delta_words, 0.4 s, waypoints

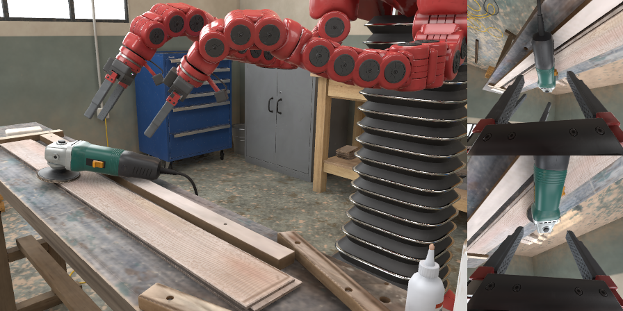R -330 183 1006, -55 81 -19, -1 -24 -97, 80. L -180 196 952, -60 78 18, -8 17 -98, 80. Camera 355, 0 27 96, 100 0 0

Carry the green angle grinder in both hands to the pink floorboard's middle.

done
